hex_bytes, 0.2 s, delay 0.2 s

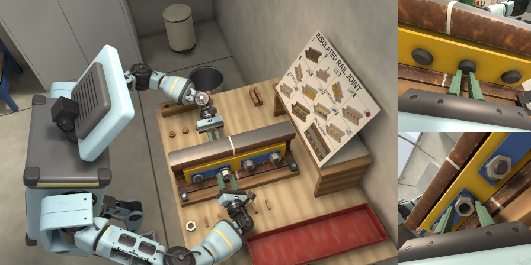R -38 1217 692, -23 0 97, 78 60 19, 48. L -70 1219 847, 22 42 -88, -97 -1 -25, 16. Base. Camera 1316, -9 79 60, 99 12 0

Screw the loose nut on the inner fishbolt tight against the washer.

80580F81380A7FF2B38F2800800800800800800DA1800800800
